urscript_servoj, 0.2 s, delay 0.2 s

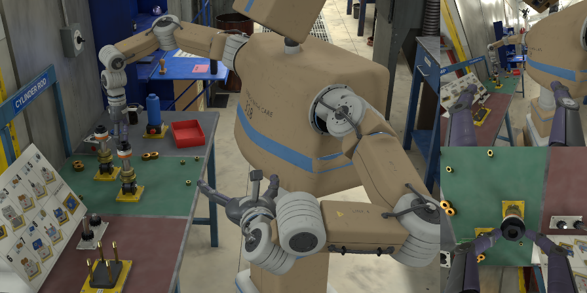R joints 106 67 -126 77 -71 11 41, 351 -560 223, -1 0 -100, 52 85 0, 40, tips 0 -29 146, 0 28 147. L joints 41 73 -30 103 -66 73 125, 281 257 484, -22 -97 -7, -97 23 -6, 126, tips 0 75 146, 0 -74 147. Torso joints 675. Base. Camera 641 1047 1013, -34 -82 -46, -92 39 -3
servoj([1.8432, 1.1653, -2.1954, 1.3384, -1.2317, 0.1886, 0.7199]) # right
rq_move(174) # right
set_thumb([0.000, -0.029, 0.146]) # right
set_index([0.000, 0.028, 0.147]) # right
servoj([0.7180, 1.2826, -0.5248, 1.7920, -1.1454, 1.2713, 2.1831]) # left
rq_move(0) # left
set_thumb([0.000, 0.075, 0.146]) # left
set_index([0.000, -0.074, 0.147]) # left
set_torso([0.675])
set_base([0.000, 0.000, 0.0000])

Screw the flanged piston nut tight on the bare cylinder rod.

servoj([1.8827, 1.1553, -2.2523, 1.3489, -1.2142, 0.2044, -0.1769]) # right
rq_move(173) # right
set_thumb([0.000, -0.030, 0.146]) # right
servoj([0.7183, 1.2831, -0.5160, 1.7945, -1.1447, 1.2723, 2.1927]) # left
set_torso([0.672])
set_base([0.000, 0.000, 0.0006])
